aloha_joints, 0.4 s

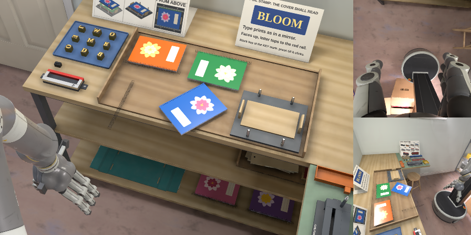R joints -32 30 -6 128 -4 25 108, 430 176 97, 2 -3 -100, 0 -100 3, 152, tips 0 -90 177, 30 87 181, 0 87 179, -30 87 178. Torso joints 823. Base. Camera -32 -344 1303, 56 19 -81, 32 -95 -1
[-0.565, 0.524, -0.106, 2.241, -0.069, 0.437, 1.891, 1.00, 0.000, -0.090, 0.177, 0.030, 0.087, 0.181, 0.000, 0.087, 0.179, -0.030, 0.087, 0.178, 0.823, 0.000, 0.000, 0.000]

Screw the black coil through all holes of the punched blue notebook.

[-0.832, 0.583, -0.370, 2.262, -0.064, 0.102, 2.144, 0.78, 0.000, -0.074, 0.176, 0.030, 0.068, 0.178, 0.000, 0.066, 0.178, -0.030, 0.066, 0.178, 0.823, 0.000, 0.000, 0.000]
